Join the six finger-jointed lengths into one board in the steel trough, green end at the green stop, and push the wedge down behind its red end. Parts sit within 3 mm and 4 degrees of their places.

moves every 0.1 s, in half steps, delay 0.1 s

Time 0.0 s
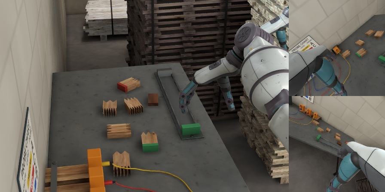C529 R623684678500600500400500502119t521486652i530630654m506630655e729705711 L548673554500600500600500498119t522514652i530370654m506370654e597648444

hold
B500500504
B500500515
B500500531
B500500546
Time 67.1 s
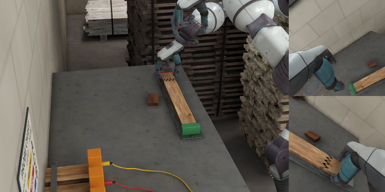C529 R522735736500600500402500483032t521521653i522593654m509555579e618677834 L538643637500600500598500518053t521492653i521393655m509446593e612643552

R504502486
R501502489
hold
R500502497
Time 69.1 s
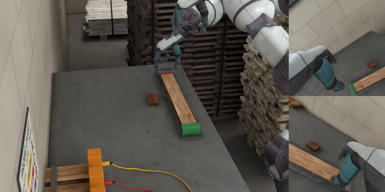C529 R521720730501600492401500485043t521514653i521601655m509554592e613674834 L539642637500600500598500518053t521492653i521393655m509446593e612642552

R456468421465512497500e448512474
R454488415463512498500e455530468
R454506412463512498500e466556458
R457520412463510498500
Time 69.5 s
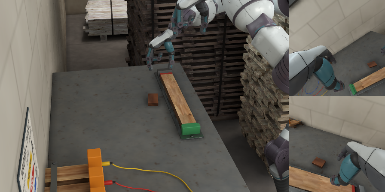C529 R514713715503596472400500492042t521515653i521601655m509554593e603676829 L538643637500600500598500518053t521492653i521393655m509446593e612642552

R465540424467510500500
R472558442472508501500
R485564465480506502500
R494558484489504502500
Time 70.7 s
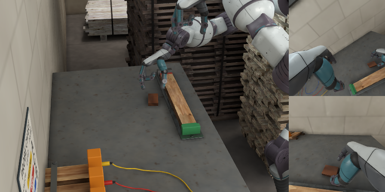C529 R505730697501585448400500500039t521517653i521599655m509554593e604699815 L538642637500600500598500518053t521492653i521393655m509446593e612643552

R501550489t500511500i501490500
R499538490500502500500t500510500i501489500
R500526492t500509500i500495500
R500512497t501500500
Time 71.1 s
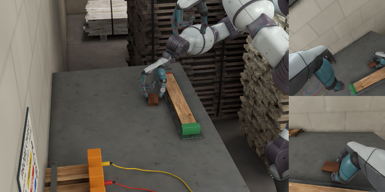C529 R505738695500585447400500500024t521527653i522588655m509554593e607704812 L538643637500600500598500518053t521492653i521393655m509446593e612643552

Rt501508498i501490498m500500497
R500504500t502516496i503481495m500499496
Rt501519496i503480495
Rt501521495i503478494m500500496
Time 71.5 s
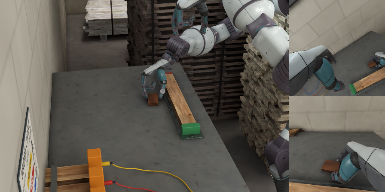C529 R505739695500585447400500500022t522528653i522587655m509554590e607705811 L538643637500600500598500518053t521492653i521393655m509446593e612643552

Ri503479495m500500496
Rm500500496
Rm500500496
hold
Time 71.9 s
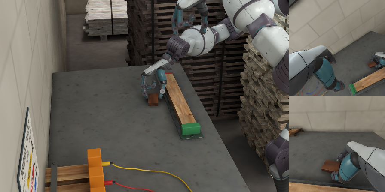C529 R505739695500585447400500500021t522528653i522586655m509554585e607705811 L538643637500600500598500518053t521492653i521393655m509446593e612643552

Rm500500496
hold
R500486500
R500460500m500501498e485480510
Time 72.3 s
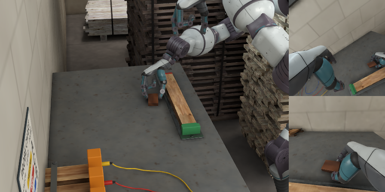C529 R505739695500585447400500500021t522528653i522586655m509554580e607705811 L538643637500600500598500518053t521492653i521393655m509446593e612643552

R499430499511494501500e454456514
R497414497532484503500e413428513
R500412497549476504500e389410505
R501420501555470505500
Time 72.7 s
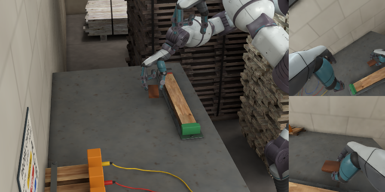C529 R505726695502591459400499494022t521528653i522586655m509555579e599698814 L539642637500600500598500518053t521492653i521393655m509446593e612643552

R504428510553466509500
R508438515550462511500
R510446520546458513500
R511452522545456514500
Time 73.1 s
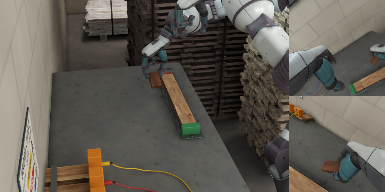C529 R506713699500600494405499470022t521528653i522586655m509555579e581682813 L538643637500600500598500518053t521492653i521393655m509446593e612643552

R512460529540454518500
R514468531536452519500
R518476535530450519500
R518480538526448520500
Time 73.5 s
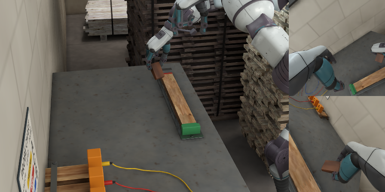C529 R508706706485597520419499441022t521528653i522586655m509555579e577668817 L538643637500600500598500518053t521492653i521393655m509446593e612643552

R518486538521450521500
R514490533514454519500
R512494529512458516500
R511496528509456516500e523312520
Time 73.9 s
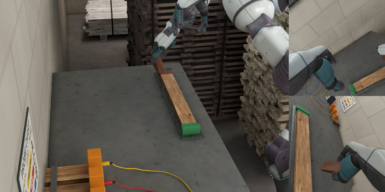C529 R510703712466590525441500420022t521528653i522586655m509555579e582644828 L538642637500600500598500518053t521492653i521393655m509446593e612643552

R512498532507454517500e529324509
R512498538506452519500
R515502541503446519500
R514500543503442519500
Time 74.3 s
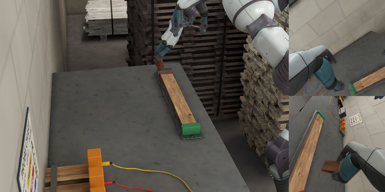C529 R512702718447583518468500405022t521528653i522586655m509555579e587610830 L538643637500600500598500518053t521492653i521393655m509446593e612643552

R514502546500440518500
R513506545499440517500
R512506543496438514500
R510508545496438514500
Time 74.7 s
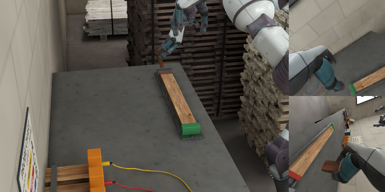C529 R514702726433573491514501401022t521528653i522586655m509555579e597594831 L539643637500600500598500518053t521492653i521393655m509446593e612643552

R509508546495438512500
R507508544494438511500
R504508544492438509500
R503512543493438507500
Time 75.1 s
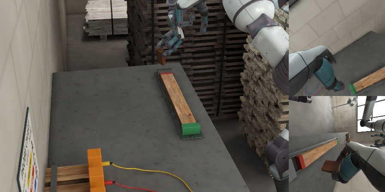C529 R516702733435567463550501413022t521528653i522586655m509555579e601592833 L538642637500600500598500518053t521492653i521393655m509446593e612643552

R502514541494438505500
R501516540494438505500
R501516540493436504500
R499518538491436502500
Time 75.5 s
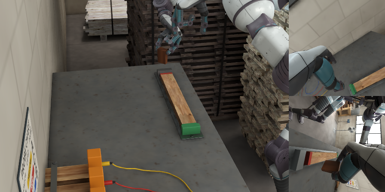C529 R518704741457560433584501446022t521528653i522586655m509555579e596599832 L538643637500600500598500518053t521492653i521393655m509446593e612643552

R498522537493436501500
R498528534494438500500
R497536530496438498500
R496542522496442498500
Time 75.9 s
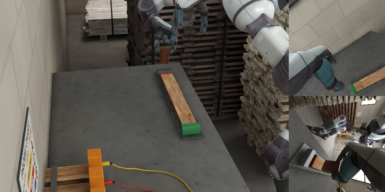C529 R520708748489555417599501487022t521528653i522586655m509555579e588617832 L538643637500600500598500518053t521492653i521393655m509446593e612643552

R495550512499454499500
R497546505499470499500
R499528499
R501510499501496499500
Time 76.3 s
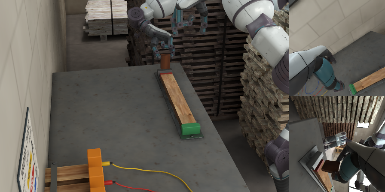C529 R520716751513553416599500516022t521528653i522586655m509555579e581641828 L538643637500600500598500518053t521492653i521393655m509446593e612643552

hold
hold
R498508504503500500500
R498514510
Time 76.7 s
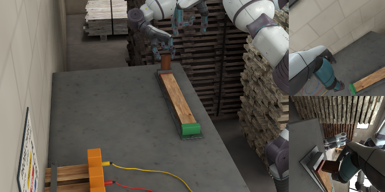C529 R520716750514553417599500516022t521528653i522586655m509555579e581643827 L539642637500600500598500518053t521492653i521393655m509446593e612643552

R500522508
R500528503
R501532499
R500532497
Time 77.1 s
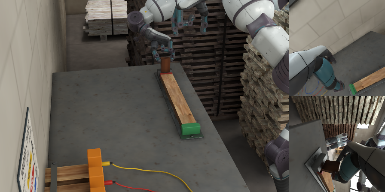C529 R520721752514554417599500516022t521528653i522586655m509555579e580646826 L538643637500600500598500518053t521492653i521393655m509446593e612643552

R500526497
R501518499
R500508500
hold
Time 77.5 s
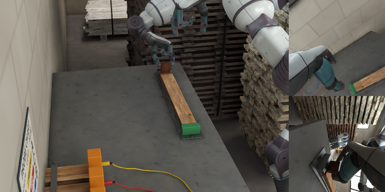C529 R520726751514554417599500516022t521528653i522586655m509555579e580649825 L538643637500600500598500518053t521492653i521393655m509446593e612643552

hold
R500500500
hold
R500502500500498500500
R499504499
R499508499
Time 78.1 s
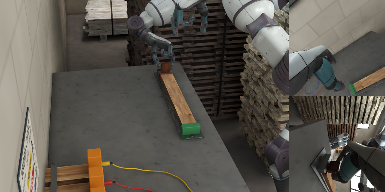C529 R520726751514554417599500516022t521528653i522586655m509555579e580649825 L538643637500600500598500518053t521492653i521393655m509446593e612643552

R500510500
R500508500
hold
hold
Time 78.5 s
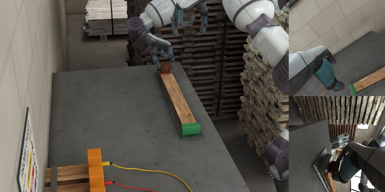C529 R520727751515554417599500517022t521528653i522586655m509555579e579651825 L538642637500600500598500518053t521492653i521393655m509446593e612643552

hold
R501506499t502515497i502484496m500501500
Rt501505499i501494499m500501500
Rt500499500i500501500m500499500
Rm500499500
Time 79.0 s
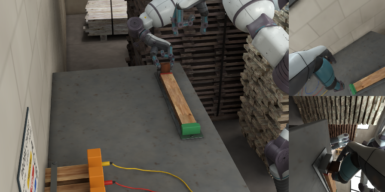C529 R520727751515554417599500517023t521527653i522586655m509556579e579651825 L538643637500600500598500518053t521492653i521393655m509446593e612643552

R500504500i500501500
Rt501500500i500501500
Rt501497500i500503500
Rt501493500i499507500m500500504
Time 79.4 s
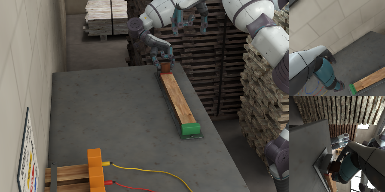C529 R520728751515554417599500517025t520526653i522589655m509555579e579651824 L538643637500600500598500518053t521492653i521393655m509446593e612643552

Rt500490500i499510500m500500507
R500496503t500489500i499511500m500499510
R498478515t500489500i500510500m500500508
R494456532t500491500i500509500m500500506
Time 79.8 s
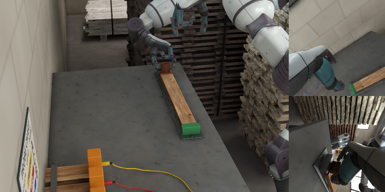C529 R520728751515554417598500517037t521518653i521597655m509554584e579651825 L538643637500600500598500518053t521492653i521393655m509446593e612643552

R492428542
R493412541m500500502
R495406534
R496412525
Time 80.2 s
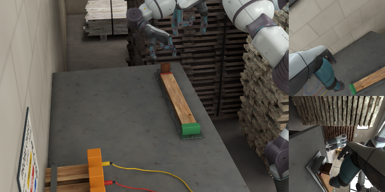C529 R519718757514554417599500517052t521508653i521608655m509554592e581641827 L538643637500600500598500518053t521492653i521393655m509446593e612643552

R496424517
R497440511
R498466504
hold
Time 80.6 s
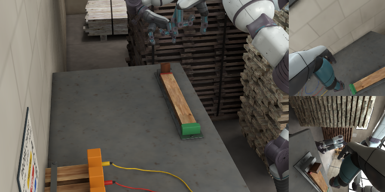C529 R518701762514555418599500517053t521507653i521608655m509554592e583631830 L538643637500600500598500518053t521492653i521393655m509446593e612643552

hold
R500500500
hold
hold
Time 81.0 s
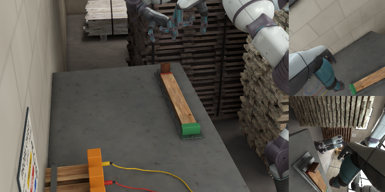C529 R518698762515554417598500517053t521507653i521608655m509554592e583631830 L538643637500600500598500518053t521492653i521393655m509446593e612643552

hold
hold
hold
hold
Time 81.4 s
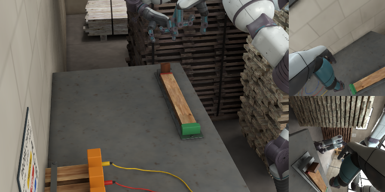C529 R518698762515554417598500517053t521507653i521608655m509554592e583631830 L538642637500600500598500518053t521492653i521393655m509446593e612643552

hold
hold
hold
hold
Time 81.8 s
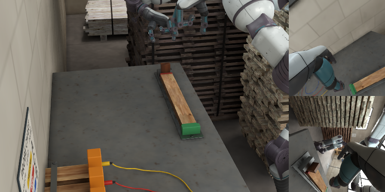C529 R518698762515554417598500517053t521507653i521608655m509554592e583631830 L538643637500600500598500518053t521492653i521393655m509446593e612643552

done
